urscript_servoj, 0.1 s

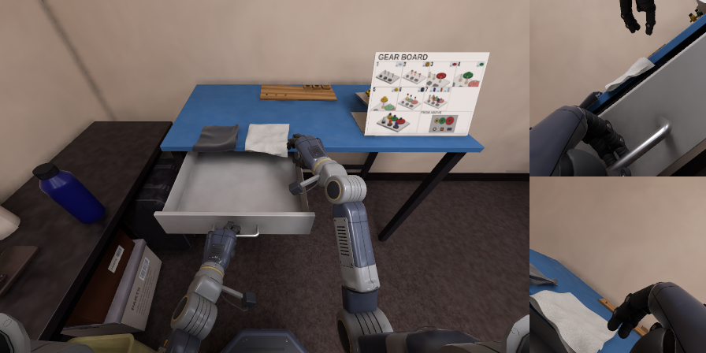R joints -3 21 -3 102 21 -43 -17, 620 -92 905, 66 23 -71, 67 24 70, 31, tips 15 23 124, 23 70 125, 6 70 125, -10 40 66, -21 39 59. L joints -3 -32 -16 118 -48 -13 41, 410 93 752, 63 -10 -77, -76 11 -64, 4, tips 15 -41 123, 23 -62 125, 5 -59 124, -10 -43 56, -22 -42 51. Torso joints 460. Base. Head 0 46. Camera 114 0 1323, 70 0 -72, 0 -100 0
servoj([-0.0491, 0.3721, -0.0468, 1.7746, 0.3655, -0.7512, -0.2951]) # right
rq_move(172) # right
set_thumb([0.015, 0.023, 0.124]) # right
set_index([0.023, 0.070, 0.125]) # right
set_middle([0.006, 0.070, 0.125]) # right
set_ring([-0.010, 0.040, 0.066]) # right
set_little([-0.021, 0.039, 0.059]) # right
servoj([-0.0478, -0.5624, -0.2751, 2.0563, -0.8320, -0.2185, 0.7113]) # left
rq_move(243) # left
set_thumb([0.015, -0.041, 0.123]) # left
set_index([0.023, -0.062, 0.125]) # left
set_middle([0.005, -0.059, 0.124]) # left
set_ring([-0.010, -0.043, 0.056]) # left
set_little([-0.022, -0.042, 0.051]) # left
set_torso([0.460])
set_base([0.000, 0.000, 0.0000])
set_head([0.0022, 0.7993])

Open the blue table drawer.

servoj([-0.0494, 0.3716, -0.0469, 1.7754, 0.3648, -0.7512, -0.2947]) # right
set_middle([0.006, 0.070, 0.126]) # right
set_ring([-0.010, 0.041, 0.065]) # right
servoj([-0.0203, -0.6011, -0.2902, 2.0712, -0.8578, -0.1942, 0.7168]) # left
rq_move(255) # left
set_thumb([0.017, -0.070, 0.109]) # left
set_index([0.021, -0.048, 0.119]) # left
set_middle([0.006, -0.044, 0.116]) # left
set_ring([-0.011, -0.042, 0.056]) # left
set_little([-0.021, -0.041, 0.052]) # left
